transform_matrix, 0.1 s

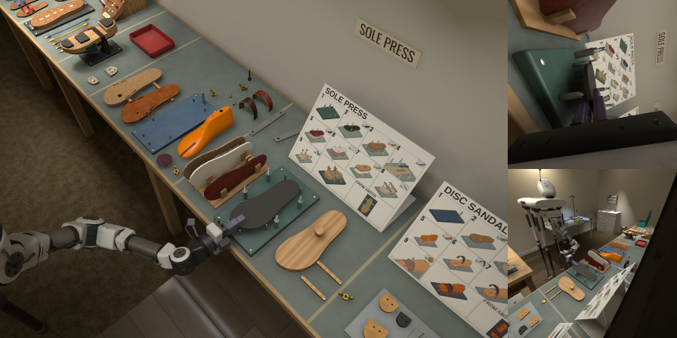R 819 -223 894, 99 -1 -12, 12 0 99, 6. Base. Camera 415 -735 2043, 40 44 -80, 73 -68 -1
matrix: 0.013 0.116 0.993 0.819 1.000 0.002 -0.014 -0.223 -0.003 0.993 -0.116 0.894; gripper: 0.006
base: 0.000 0.000 0.000

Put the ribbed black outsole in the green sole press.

matrix: 0.014 0.073 0.997 0.819 1.000 0.002 -0.014 -0.222 -0.003 0.997 -0.073 0.884; gripper: 0.000
